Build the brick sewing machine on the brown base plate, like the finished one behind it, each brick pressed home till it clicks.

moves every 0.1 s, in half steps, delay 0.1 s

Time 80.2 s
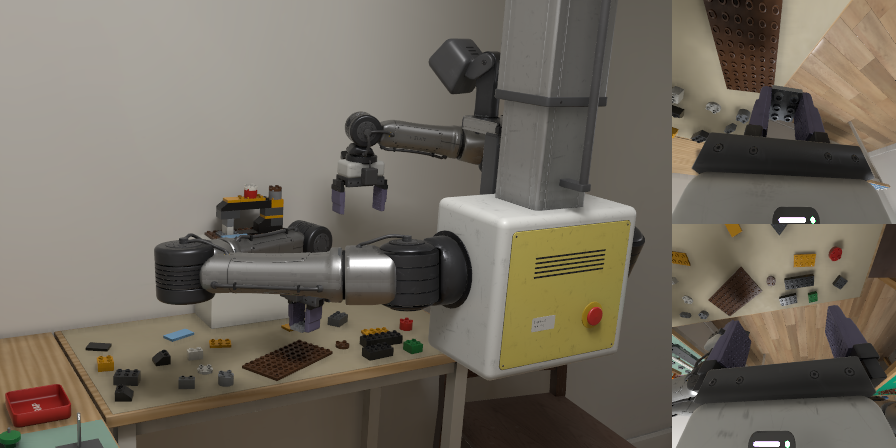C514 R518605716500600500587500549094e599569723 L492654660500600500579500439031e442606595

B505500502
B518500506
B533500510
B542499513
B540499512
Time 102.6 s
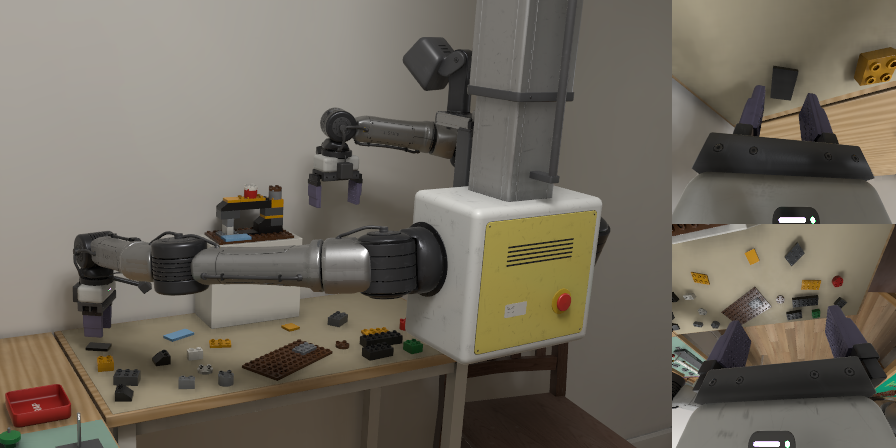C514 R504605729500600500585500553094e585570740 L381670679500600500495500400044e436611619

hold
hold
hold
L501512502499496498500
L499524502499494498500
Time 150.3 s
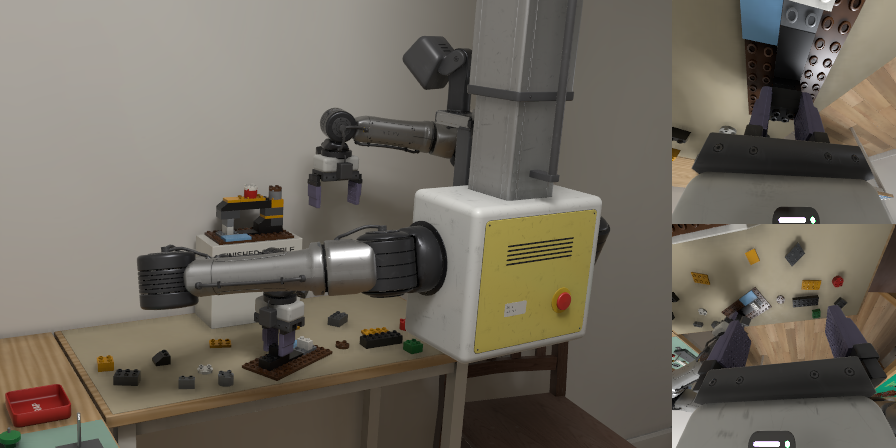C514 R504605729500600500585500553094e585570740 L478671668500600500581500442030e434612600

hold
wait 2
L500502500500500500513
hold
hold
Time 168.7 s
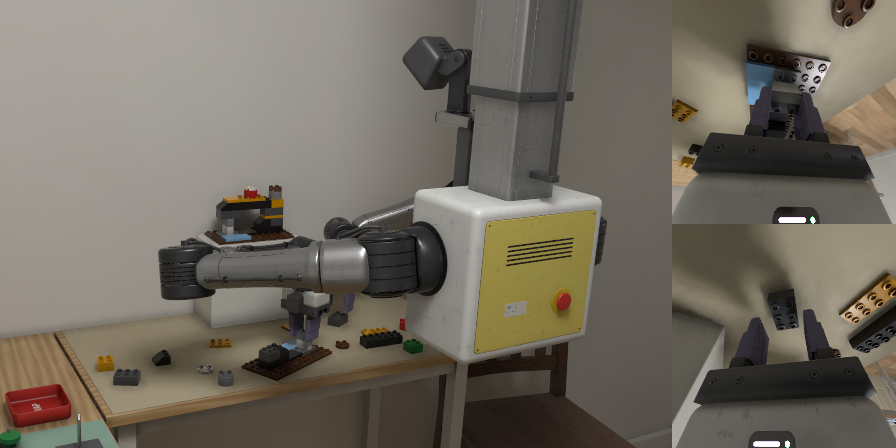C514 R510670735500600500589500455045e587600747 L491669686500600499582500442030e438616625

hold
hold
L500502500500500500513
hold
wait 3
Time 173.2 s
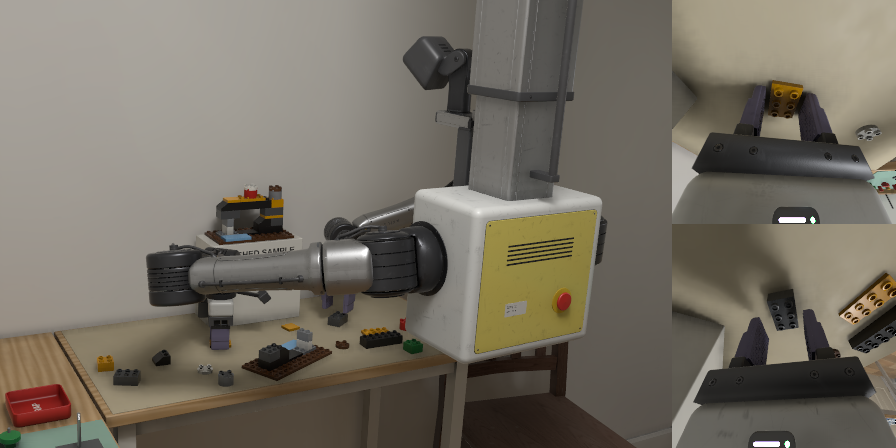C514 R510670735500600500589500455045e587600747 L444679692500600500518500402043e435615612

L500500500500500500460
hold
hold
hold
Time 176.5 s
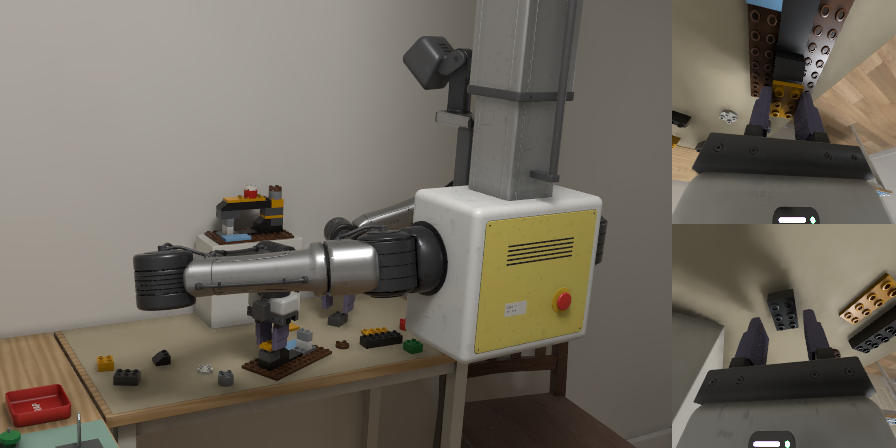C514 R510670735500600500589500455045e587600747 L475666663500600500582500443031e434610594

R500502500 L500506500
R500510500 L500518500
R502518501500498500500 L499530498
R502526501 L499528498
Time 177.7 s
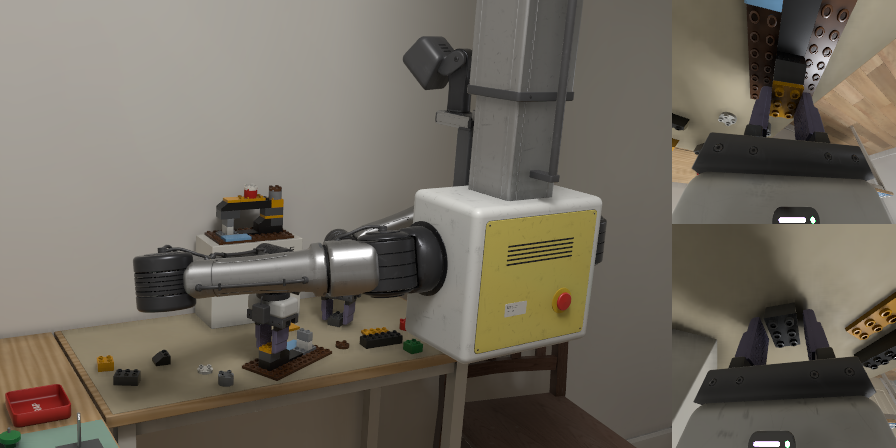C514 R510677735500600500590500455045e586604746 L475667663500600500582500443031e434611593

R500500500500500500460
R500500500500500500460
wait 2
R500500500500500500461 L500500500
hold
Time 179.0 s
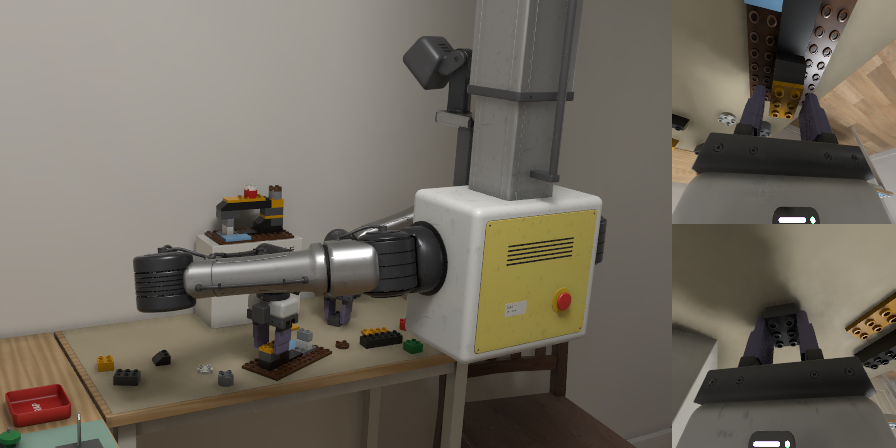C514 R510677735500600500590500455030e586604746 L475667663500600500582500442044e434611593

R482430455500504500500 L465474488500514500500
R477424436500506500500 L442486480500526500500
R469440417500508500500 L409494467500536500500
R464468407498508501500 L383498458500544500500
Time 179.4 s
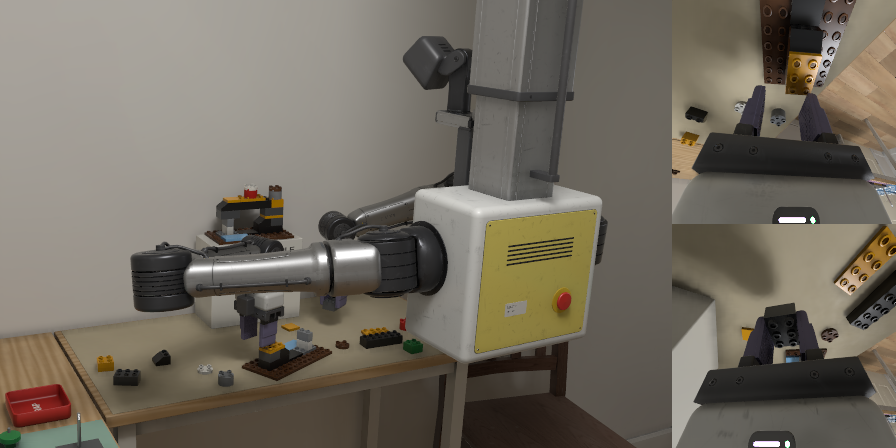C514 R506663724500600501588500452030e583597745 L466663660500600500573500432044e434608587

R462488401498508501500 L367500452500546500500
R464496402500508500500 L364500451500548500500
R465500406500508500500 L365502453501548502500
R464500408500508500500 L365502453501548502500
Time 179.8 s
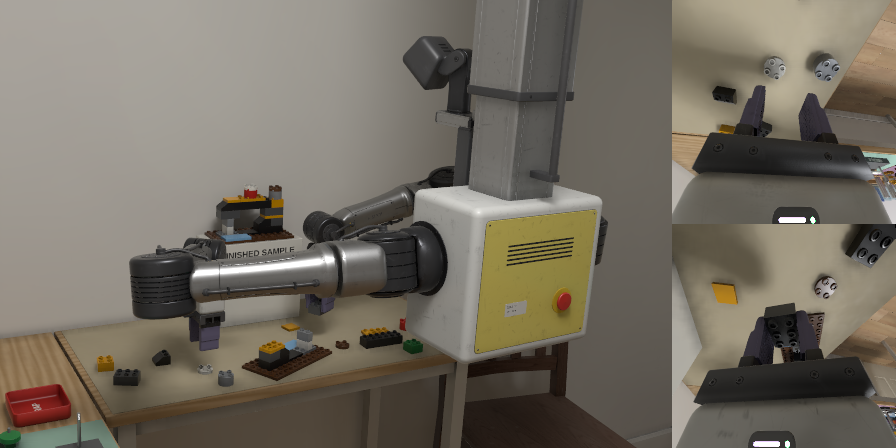C514 R498660704500600500585500447030e572595738 L438662650501600500546500411044e437604571

R467502418500506500500 L372508455501546502500
R476504434498506501500 L383516458500544500500
R486510460 L409526469500538500500
R492512480500502500500 L438530481501528502500
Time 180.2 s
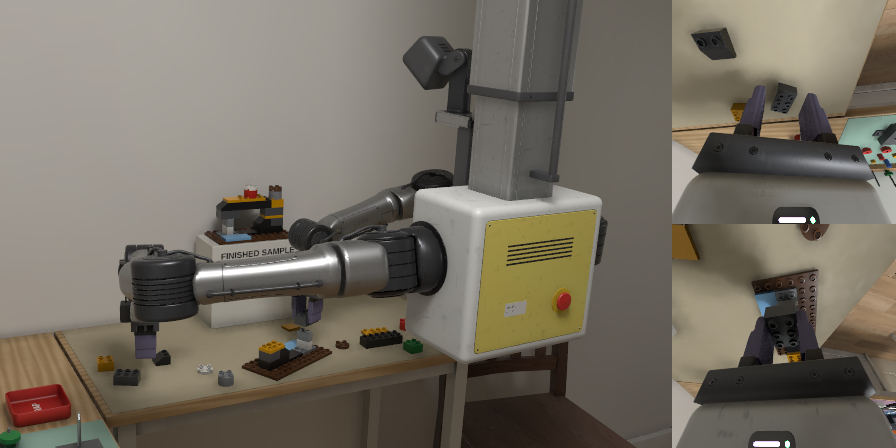C514 R492661688500600499582500443030e561596729 L412665641501600500516500401044e439603565

R498512492 L468528491501516502500
R499510498 L489522497
L500512500
R500502500 L501504502
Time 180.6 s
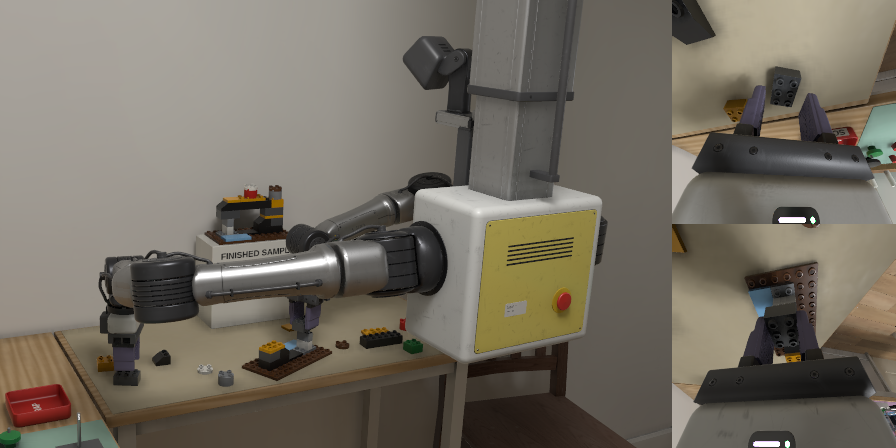C514 R491663686500600500582500443030e559597727 L406670639501600500506500400044e439605566

hold
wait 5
R502500499
R504500499
R502502499
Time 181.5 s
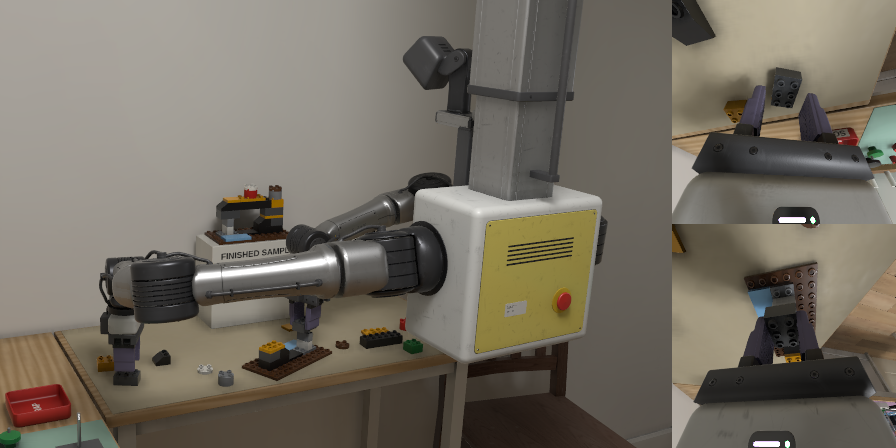C514 R491663686500600500582500443030e559597727 L406670639500600500506500400044e439605567

R501504502
R500504500
R500504500 L500502500
R502510499 L500510500
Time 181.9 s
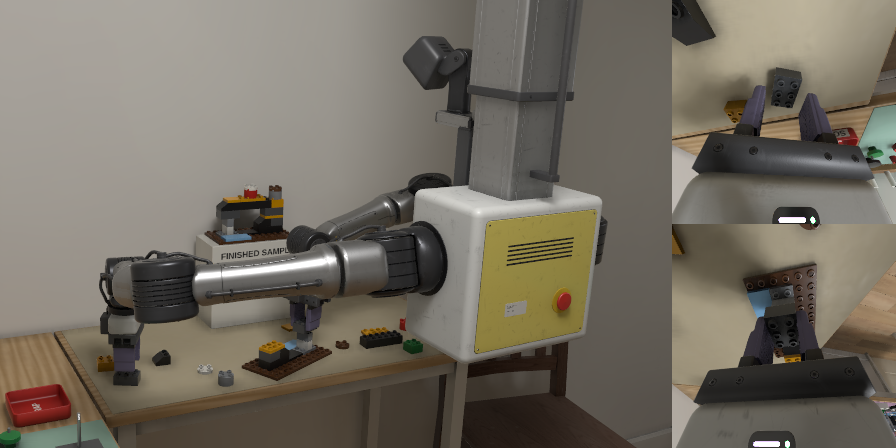C514 R492664686500600500582500443030e560598727 L406670639500600500506500400044e439605567

R502516499 L499520498
L501528498
L501530498e496502507
R502506499e498496499 L501524498e496498507
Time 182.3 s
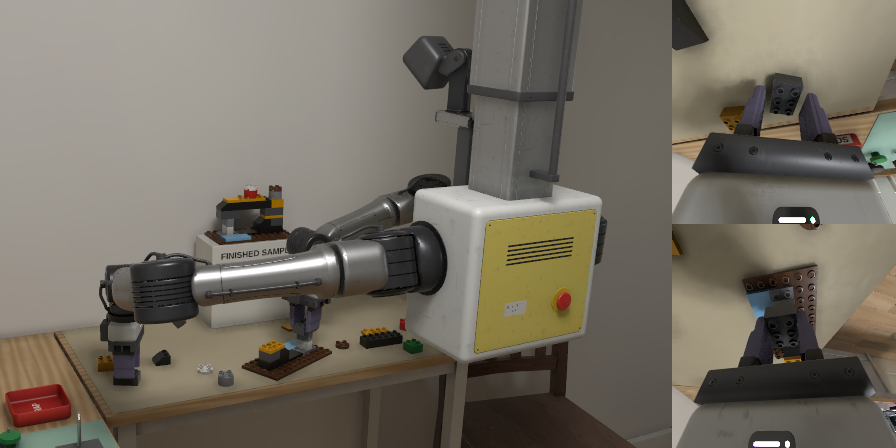C514 R492664686500600500582500443030e559598727 L406674639500600500506500400044e439605567

R502502499 L500514500
L500508500
hold
R500502500
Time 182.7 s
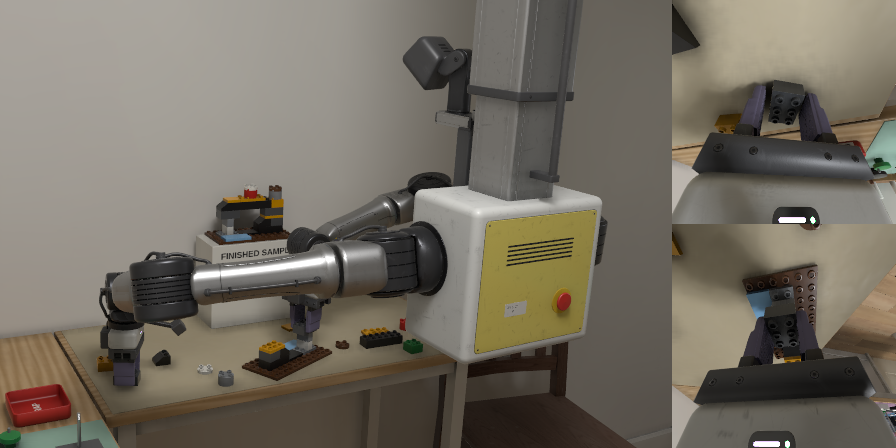C514 R492664686500600500582500443030e559597727 L406677639500600500506500400044e438605568

hold
R500502500500500500513 L502500499500502500460
L500500500500502500460
L499500498500500500460
hold
L500500500500500500462
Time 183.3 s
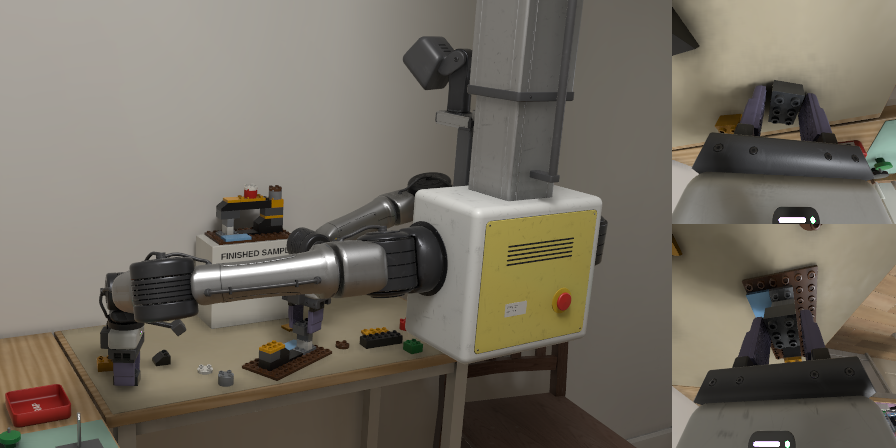C514 R492665686500600500582500443043e559597727 L406677639500600500505500400039e438605568

hold
hold
hold
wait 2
R500480500 L504476501500498500500
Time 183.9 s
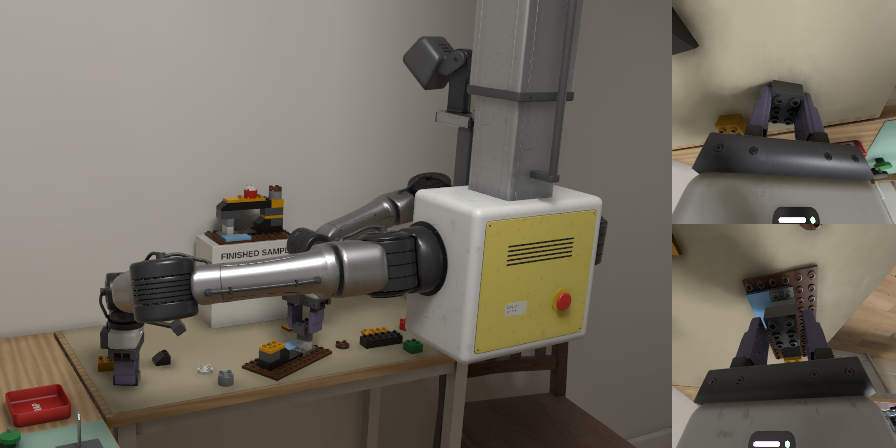C514 R492665686500600500582500443043e559597727 L406677639500600500505500400030e438605568

R502460499 L511452503500494500500
R507458504500502500500 L528430510500486500500
R517470509500506500500 L553424522500476500500
R536482516500512500500 L585442531498468501500
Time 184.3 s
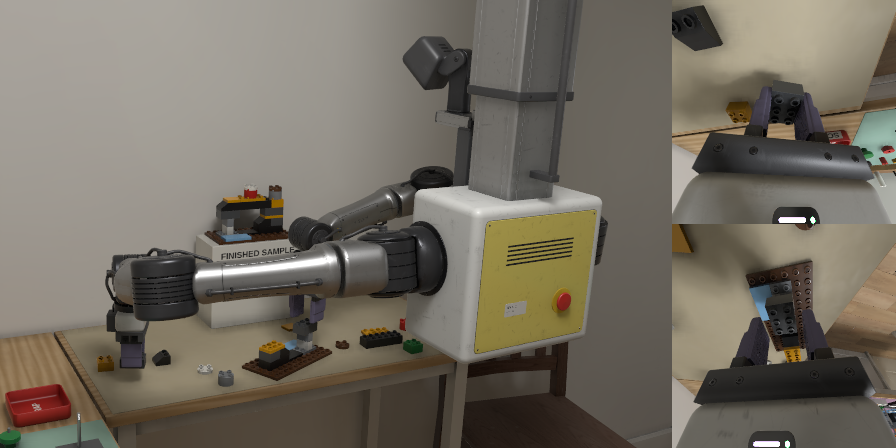C514 R493658687500600500581500442043e560594728 L410666640500600500512500401030e439604566

R553494524499518498500 L608468539499462498500
R566500530499520498500 L622490545499458498500
R573500534500522500500 L625498546499456498500
R577500535500522500500 L626502545499456498500
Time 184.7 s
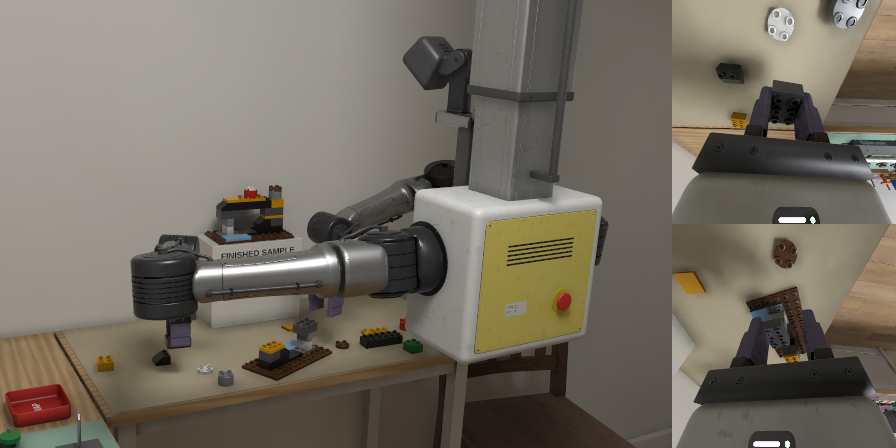C514 R504656692500600500573500432043e568591735 L433660648499600500540500408030e439603567

R578502537500522500500 L626502545499456498500e482506558
R577506535500520500500 L625502546499456498500
R575510534499520498500 L620500545500458500500
R572524533499522498500 L608504539499460498500
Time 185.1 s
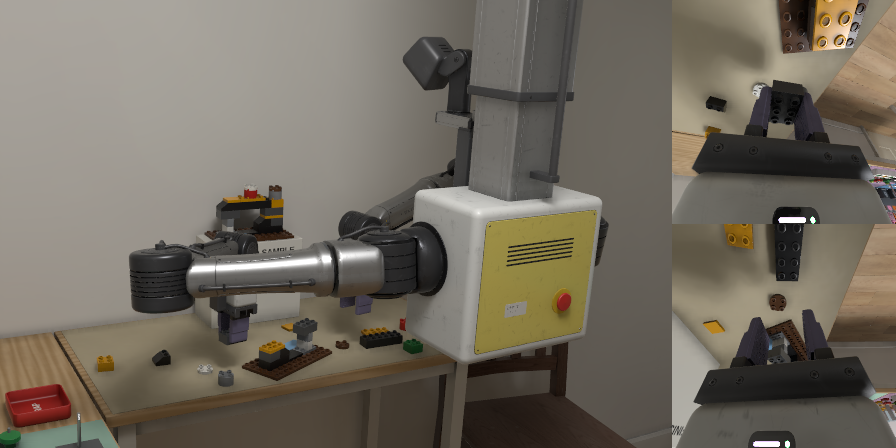C514 R521657699499600500562500421043e583589744 L459660658500600500567500426030e435605578

R566538530499520498500e558512526 L586504530501466498500
R551548522500516500500e541516517 L554508519502476499500
R534548515500512500500e524522510 L528512510500486500500
R517540507 L509514503
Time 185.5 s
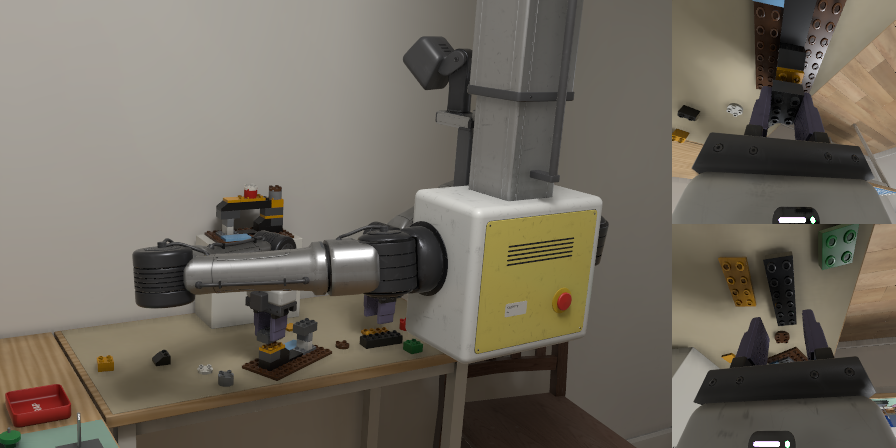C514 R533665705500600500551500414043e595591750 L475661663500600501581500441030e433608592

R507528502 L502510501
R500514500 L500506500
hold
hold
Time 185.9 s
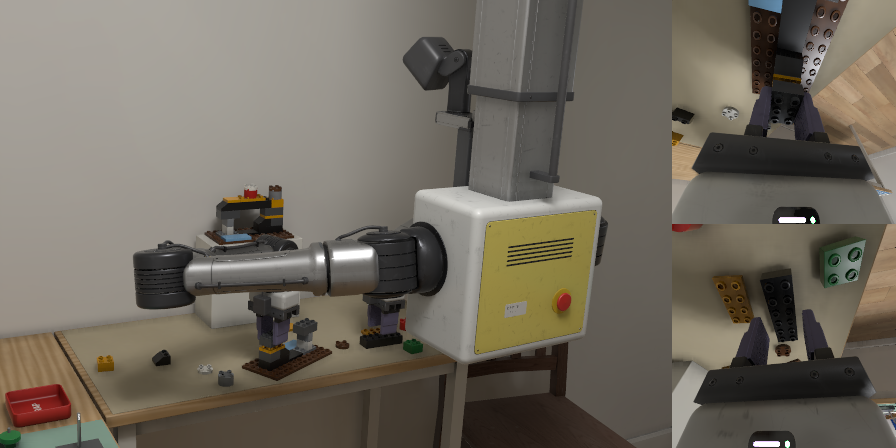C514 R535670705500600500549500413043e597595750 L475663663500600500582500443030e433609594

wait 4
R500500500500502500500 L500502500
L500504500
L500504500
R500502500 L500506500
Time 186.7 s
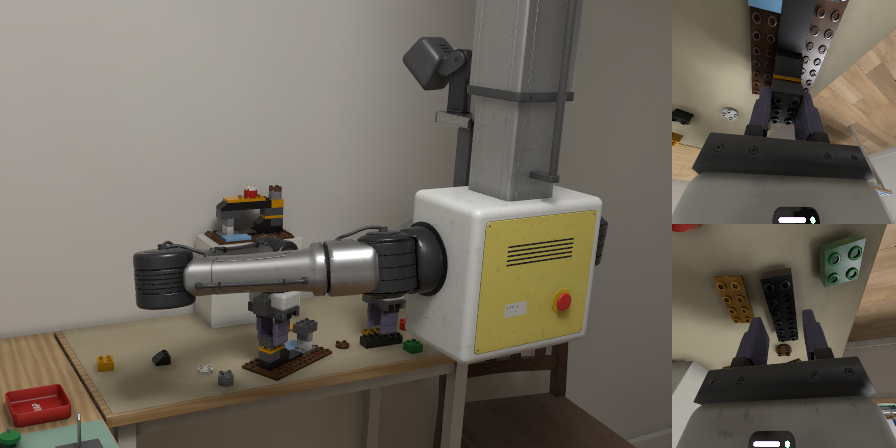C514 R535670705500600500549500413043e597595750 L475664663500600500582500442030e433609594

R502510501500502500500 L500518500
R502518501502506499500 L500530500
R502526501 L500528500
R502530499500502500500
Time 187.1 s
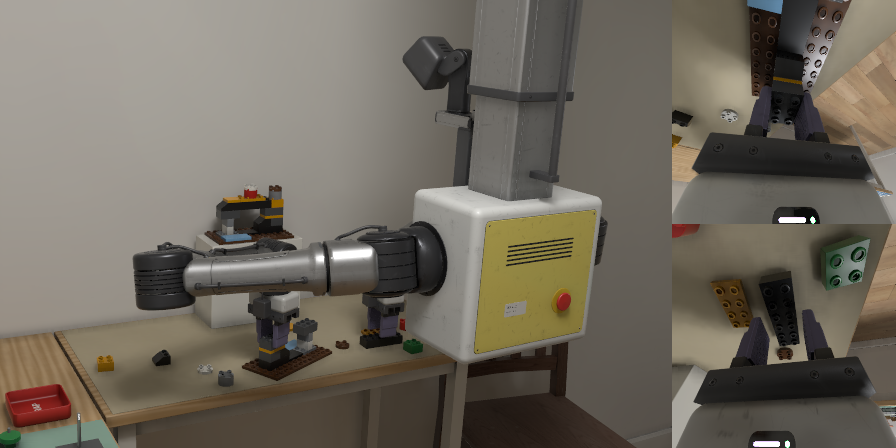C514 R535673706500600500546500411043e597596750 L475665663500600500582500442030e433610594

R502524499 L499514498
R502516501 L499504498
L499502498
hold
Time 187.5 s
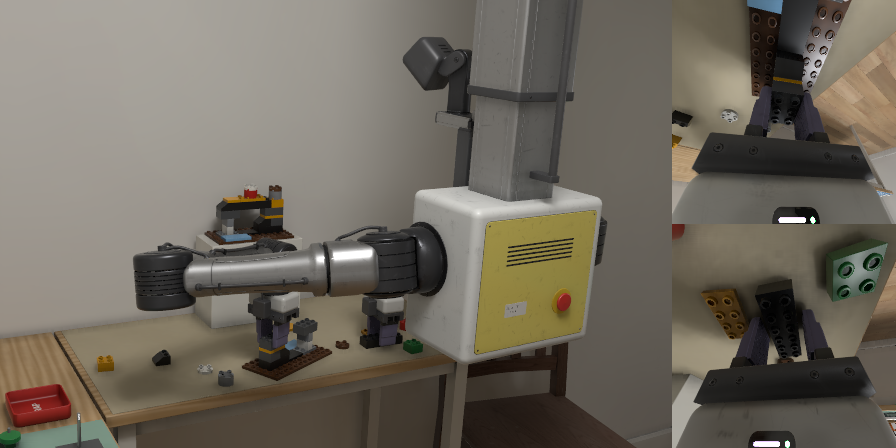C514 R535678706500600500546500411043e596600750 L475665663500600500582500442030e433610594

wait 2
R500500500500500500460 L500502500500500500513
R500500500500500500460
R500500500500500500460
hold
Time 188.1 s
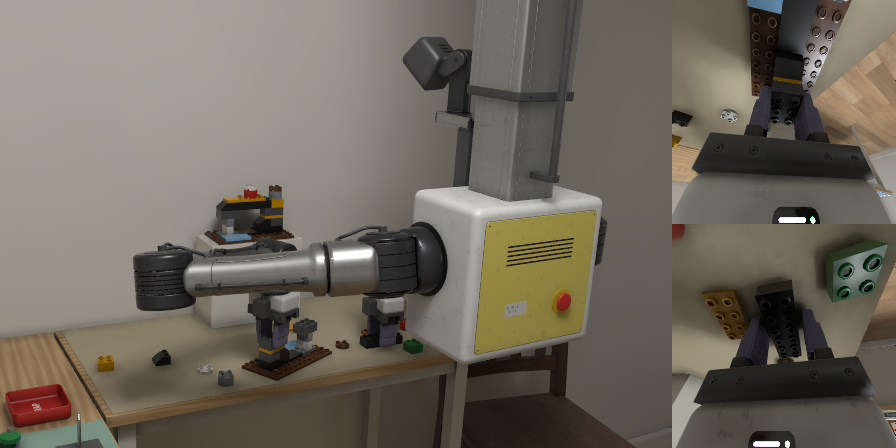C514 R535677706500600500546500411043e596600750 L475665663500600500582500442030e433610593

R500500500500500500460
hold
hold
hold
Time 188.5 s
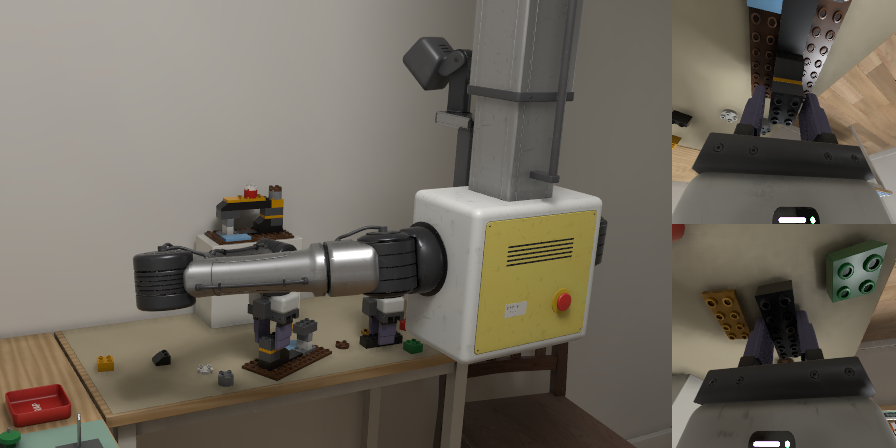C514 R535677706500600500546500411030e596600750 L475665663500600500582500442043e433610593

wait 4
R498478499 L498478499500502500500
R492452494500498500500 L489454499500504500500
R477426486500492500500 L463442496500508500500
R459416475500486500500 L438444494500514500500
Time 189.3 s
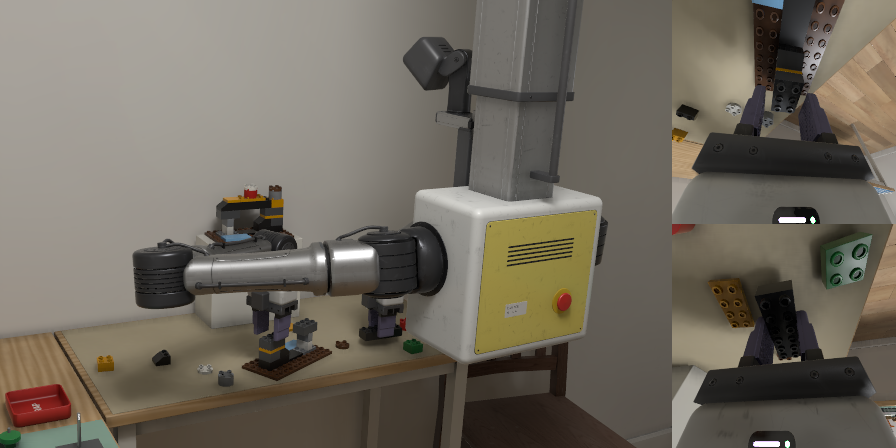C514 R534671705500600500547500412030e596597750 L474659663500600500581500441043e433608593

R437422463500482500500 L404464487500520500500
R420438451500480500500e424464462 L381486486500524500500e506482444
R410464445500478500500e413482453 L365498482500526500500e510486449
R408486444500478500500e411498447 L361500481501526502500
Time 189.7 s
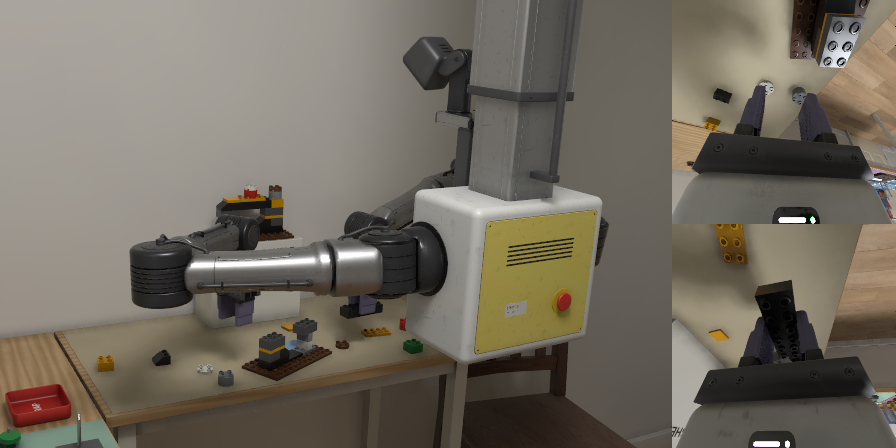C514 R520656697500600500559500419030e585588745 L453652661501600500571500429043e434604582

R408500444498478501500 L359502482501526502500
R408502444499478502500 L359502484501526502500
R409502446501478502500 L357512484501526502500
R413502447500478500500 L359524482499526502500
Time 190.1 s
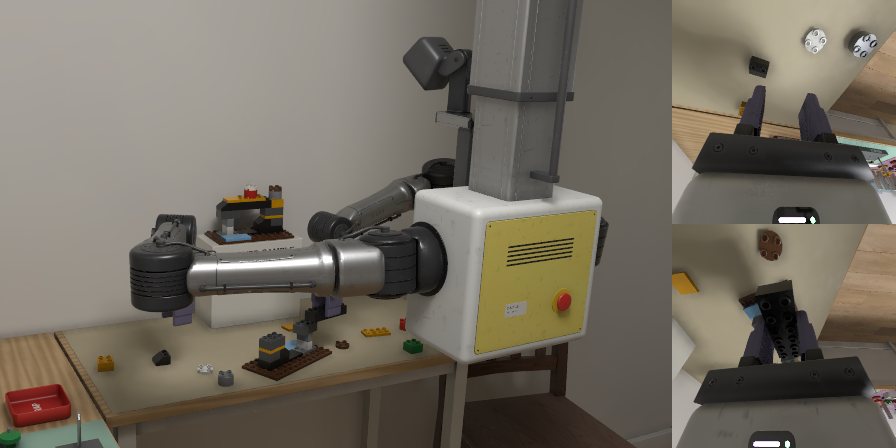C514 R500655685500600500571500430030e567590733 L423653657501600501556500417043e436603576

R424502454500478500500 L368540483499526502500
R439504464501482502500 L379552486501524502500e492508536
R460508477501488502500 L405560491501520502500
R479512487500492500500 L436556494501516502500
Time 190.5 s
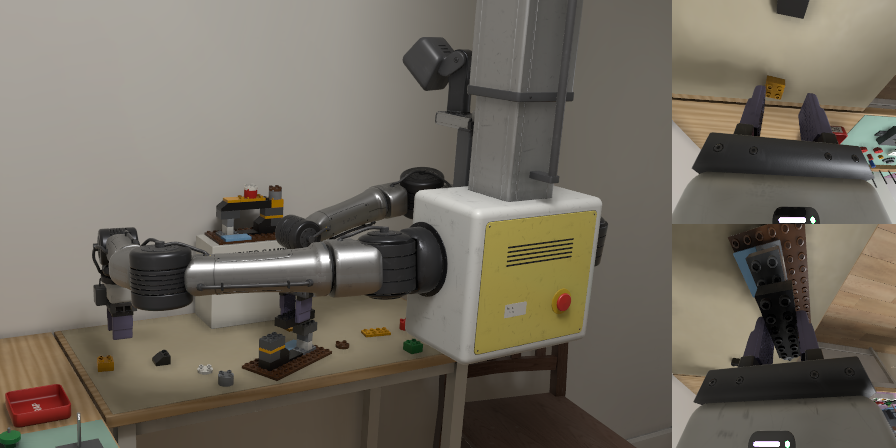C514 R485656676500600500580500441030e553593720 L396661654501600500540500409043e435605582

R493514498 L468548497
R500512500 L490534501
R500506500 L498518501
hold
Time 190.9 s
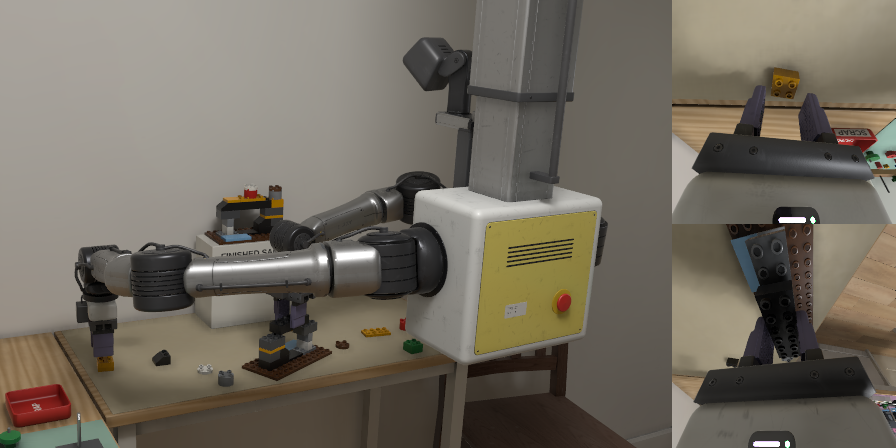C514 R484658675501600500582499443030e551595718 L390670653500600500535500406043e434607586

hold
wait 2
R500502500
hold
R500504500
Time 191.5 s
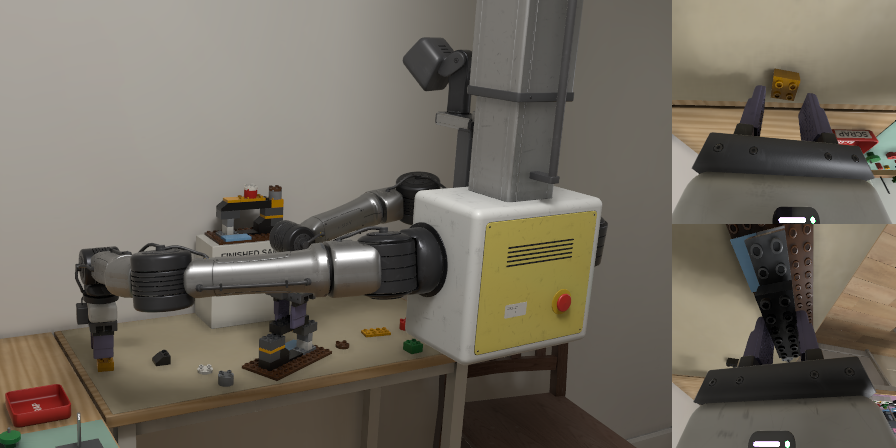C514 R484658675500600500582499443030e551596718 L390670653500600500535500406043e434608586

R500506500 L500502500
R500514500 L500510500
R500522500 L500518500500502500500
R500522500 L500526500
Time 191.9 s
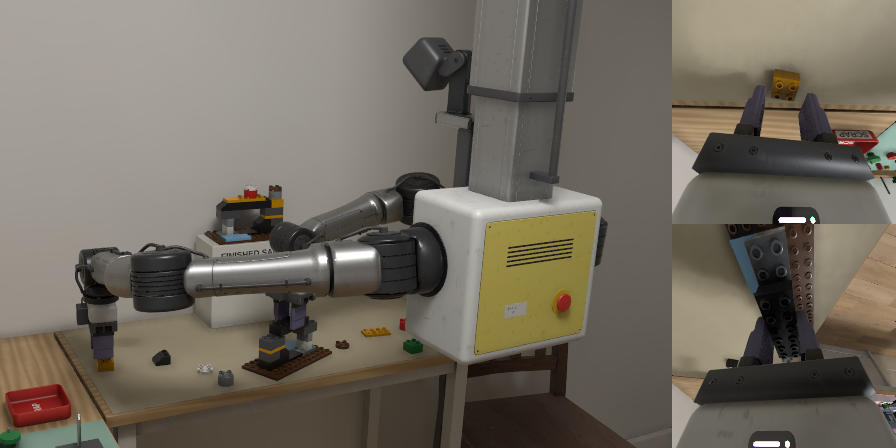C514 R484659675501600500582499443030e551596717 L390671653500600500535500406043e434608587

R500516500 L500530500
R500510500 L501526498
R500502500 L499516498
hold
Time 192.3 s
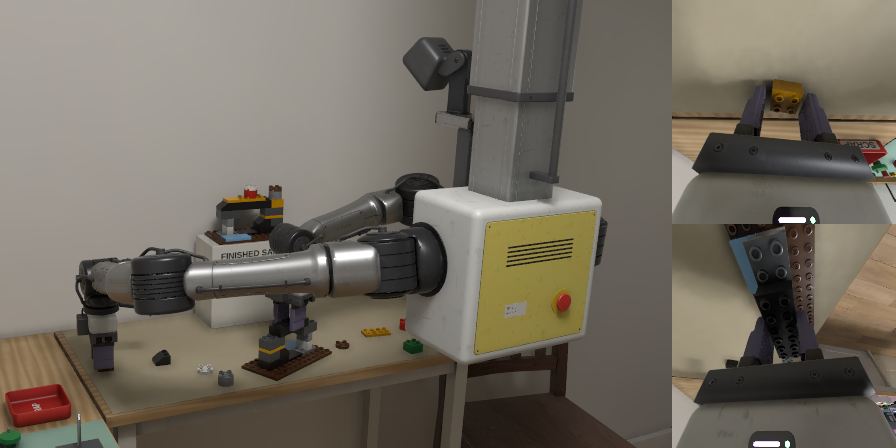C514 R483660675500600500582500443030e551596717 L390676653500600500535500406043e434610588

L500502500
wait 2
R500502500500500500513 L500500500500500500460
L500500500500500500460
L500500500500500500460
hold
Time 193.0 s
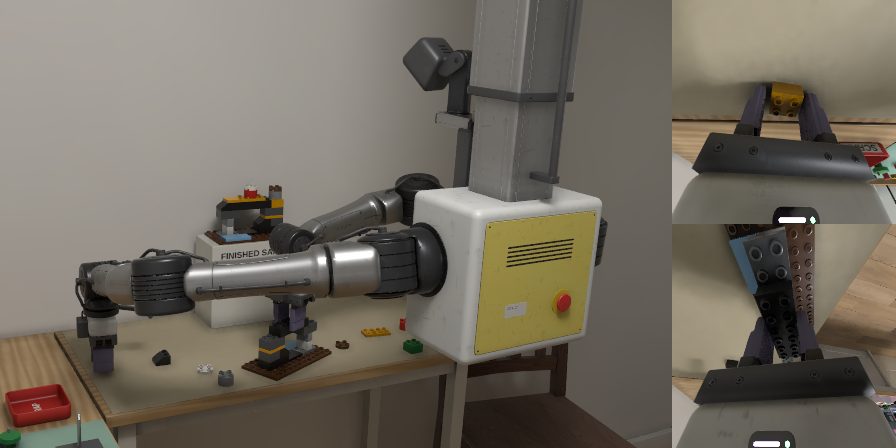C514 R483660675501600500582500443030e551596717 L390677653500600500535500406043e434610588

hold
L500500500500500500465
hold
hold
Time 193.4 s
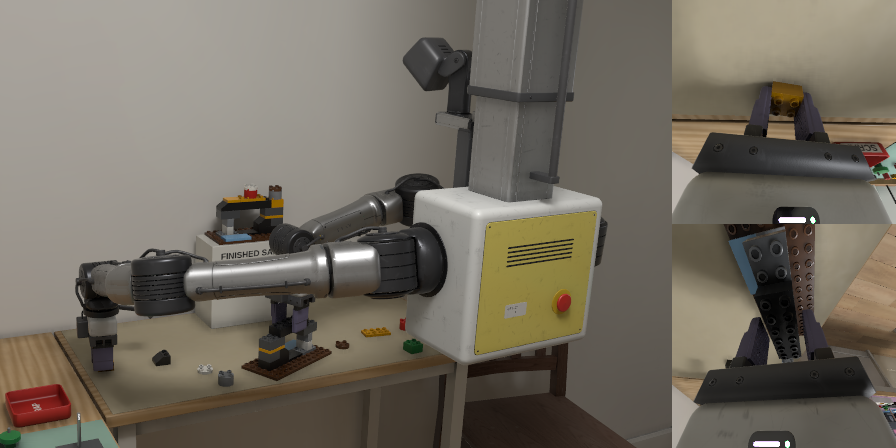C514 R483660675500600500582500443043e551597717 L390677653500600500535500406031e434610588

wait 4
R503478503 L500476500
R506458507500502500500 L502450499
R515450516500508500500 L513426502500496500500
R529458527500514500500 L530418503500492500500
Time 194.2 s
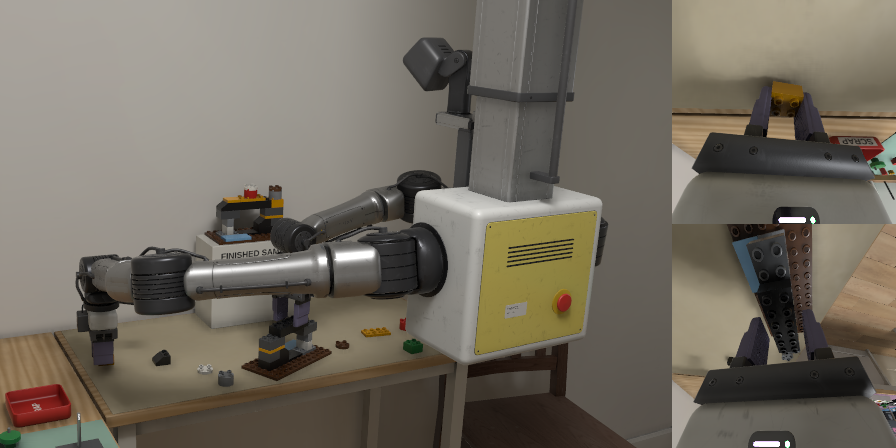C514 R484656676500600500582500442043e552594718 L390672653500600500535500406030e434609587

R546474542500518500500 L562422506500484500500
R558490556500520500500 L592440508499478498500
R567500561500522500500 L616466509499476498500e507482462
R569502563500522500500 L631490511499474498500
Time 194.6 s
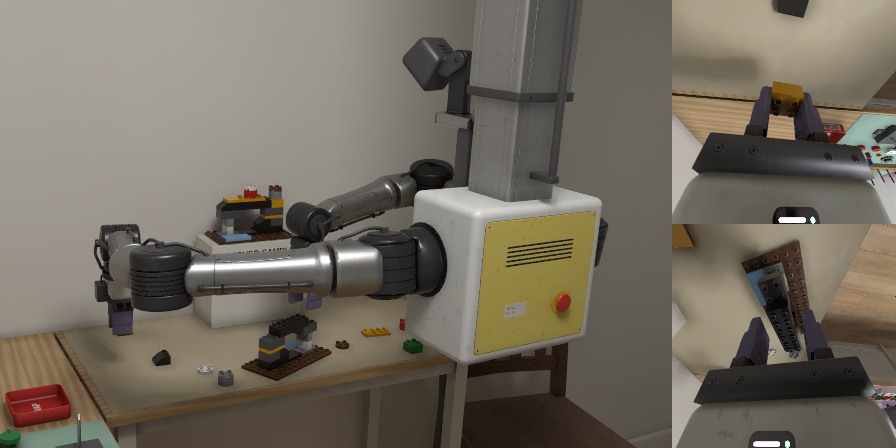C514 R493650684500600500574500433043e560589727 L402657654499600500544501410030e435604580

R570502565499522498500 L639500512499474498500
R568502565499522498500 L639504510499474498500
R568500565500522500500 L639502510499474498500
R567504563500522500500e575490542 L639502512499474498500
